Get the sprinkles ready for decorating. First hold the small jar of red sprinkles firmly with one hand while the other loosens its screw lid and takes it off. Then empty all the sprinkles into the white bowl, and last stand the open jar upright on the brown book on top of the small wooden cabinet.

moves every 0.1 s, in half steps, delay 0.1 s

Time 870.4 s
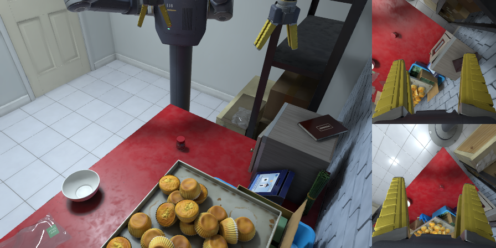C540 R466610558500600500600500507110e385577545 L589602486500600500600500507110e533533551

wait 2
L503502500
L506504499500502500500e499508492
L508506499502504501500e497516488
L508508499503506500500e496520482
L512510497503508500500e497524480
L515512496502510501500e495530476
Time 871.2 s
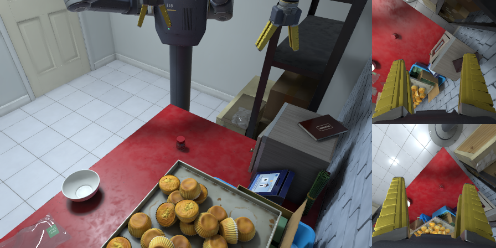C540 R466610558500600500600500507110e385577545 L591603486500600501600500504110e532537547

L516514495502512501500e493536472
L516514495501512498500e493542470
L516514492501516498500e491548468
L516516489501518498500e491554466
L512518487501522498500e492560464
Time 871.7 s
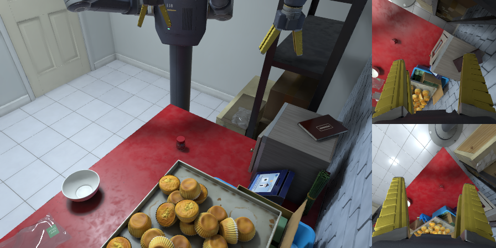C540 R466610558500600500600500507110e385577545 L596607484500600502600500491110e531549539

L507516483500526497500e489564464
L504516478500528497500e488570466
L500518473499532494500e488576466
L493520470499536494500e487582468
L483520465499540494500e486586472
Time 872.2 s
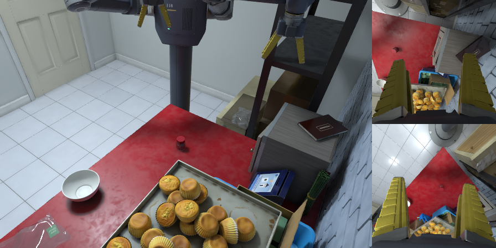C540 R466610558500600500600500507110e385577545 L597611479504600502594496465110e528568530

L476524462499544494500e485588474
L468530459500548493500e483590480
L458534456500554493500e482594484
L446540455500556493500e481598489
L436548455503560492500e480598493
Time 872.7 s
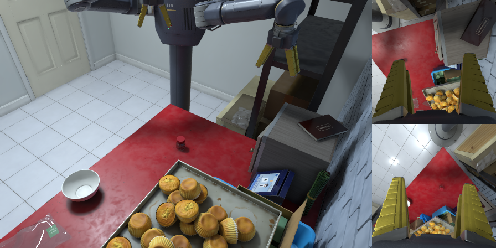C540 R466610558500600500600500507110e385577545 L588619468511599498569491428110e523593525

L425556457505564494500e481600499
L417562458506564495500e483598503
L410570461505566496500e484598508
L407578464506566499500e487594510
L406584465504562501500e493594512
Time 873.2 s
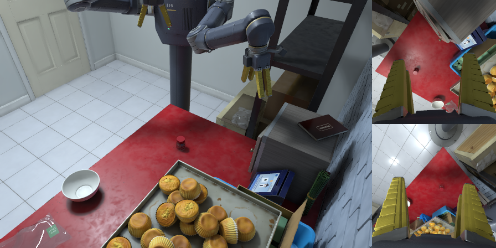C540 R466610558500600500600500507110e385577545 L563637456515599495509494401110e519619526

L409588468500558503500e499590514
L413590473500556507500e504586518
L419588482500550510500e507578518
L423584490500544510500e510572517
L430578498500540510500e511564518
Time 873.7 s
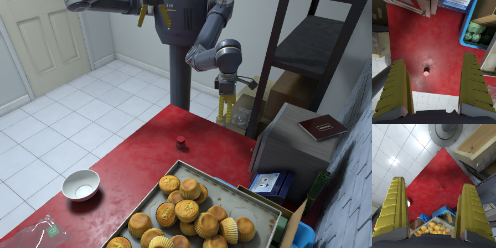C540 R466610558500600500600500507110e385577545 L540661450507599491461495408110e519641531

L436574502502536511500e511558518
L442568507502532511500e511552518
L447562511503528510500e510546517
L452558514504524511500e510540517
L455552517504522511500e509536514
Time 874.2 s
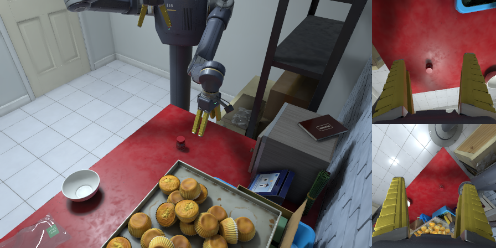C540 R466610558500600500600500507110e385577545 L523680453497600494436494424110e522655536

L463546517504520508500e508532513
L468538516502516507500e506528512
L474532515502512507500e506522512
L480524513504510505500e504516508
L486518509502508504500e504510505
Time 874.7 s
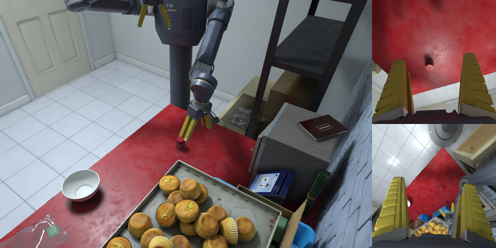C540 R466610558500600500600500507110e385577545 L515689457491600498426492433110e523662539

L492510504
hold
hold
R500504497501502498495 L500500500500502500494
R500522483502508494500 L498502503500516500500
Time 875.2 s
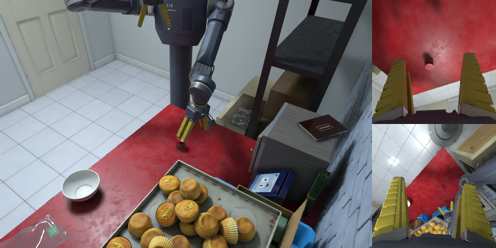C540 R466610558500600500600500507110e385577545 L514691458490599499425491435110e523662539

R500544463504518488484 L495506506498534499482
R500572440508528479500 L491510508495554496500
R499594424512536474475 L489512512494570498470
R497604416514540471500e449642519 L486514515494576498500e520520507
R499604414517540467500e454646528 L489514514494578498488e524522505
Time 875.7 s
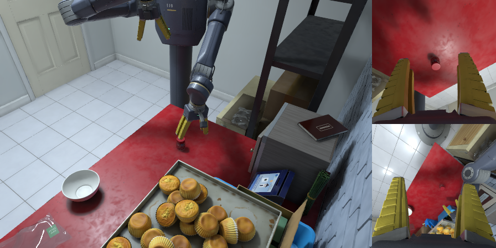C540 R466627544517598506597484483110e374604546 L512693460491600500404491475083e526666541

R499602414518538466500e461642536 L488514516494578498500e524520505
R499602414521538465500 L485514516494578498500e522518507
R500600416523540462500 L488514516494578498500e526518505
R501598418523538462500 L489516519497576498500
R500592423525538463500 L489516519497576498500
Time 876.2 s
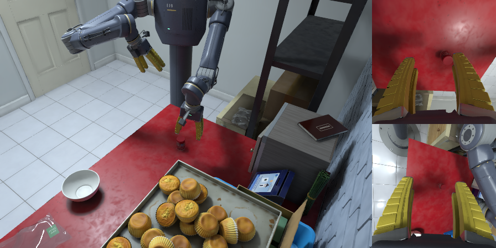C540 R465654521551585512575463445086e367639557 L508697465494600499411495546078e533671543

R500588426527540463500 L489514519497578498500
R499584427527540463500 L489516522497578498500
R501580428525540463500 L489516522498578499500
R501578431525540463500 L491518523498578499500
R501578431527538463500e545592536 L488516523498578499500
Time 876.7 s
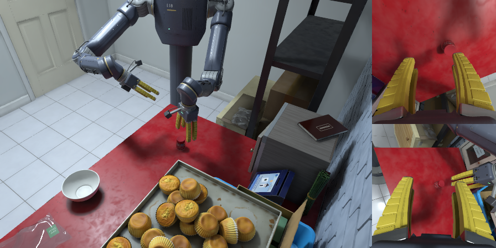C540 R465679500582557506533463413086e373665568 L505702471497600500472500596078e541675544

R501576431527536460500 L487516525498576499500
R501578431527534457500 L489516524498576499500
R501578428527532457500 L490518527500578497500
R501578428527530457500 L490520527501578498500
R500574430525530456500 L490518527501574498500
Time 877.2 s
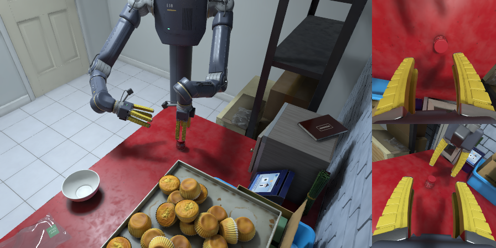C540 R464698483596526492498480402086e390683572 L502706478499600500537501593078e548678545

R499568434524528458500 L491516526501568498500
R501554451518522469500 L491512518500552500500
R504532468510514480500 L494508511500532500500
R502512484504508491500 L498502506500516500500
L499500502
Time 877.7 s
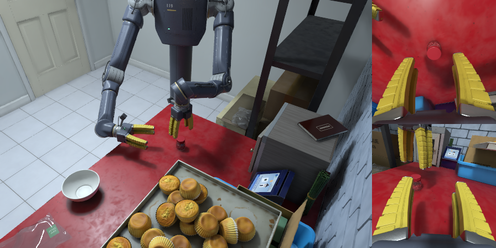C540 R464713471597500477477500403086e405686567 L500709483500600500576500565078e552679545

hold
R501500498500500500500
hold
hold
L500512500500500500496
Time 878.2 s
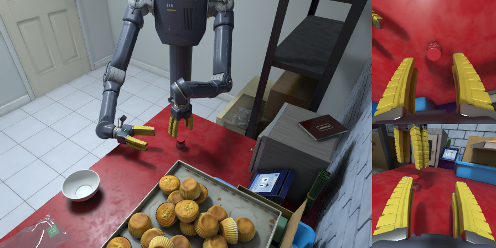C540 R464713470597500476476500403086e405686567 L500709483500600500576500565078e552679545

L500526500500500500487
L500540500
L500550500500500500484
L500550500
L500544500
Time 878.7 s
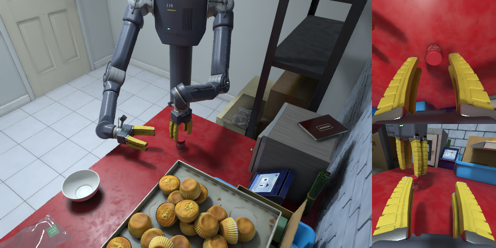C540 R464713470597500476476500403086e405686567 L500719483500600500576500565060e548684550

L501530498498500499497
L500518500
L500508500
hold
hold
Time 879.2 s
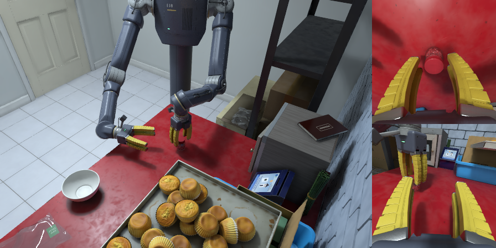C540 R464713470597500476476500403086e405686567 L500725483500600500576500565058e546686552

L500498500500500500460
L500500500500500500460
L500500500500500500460
L500500500500500500460
hold
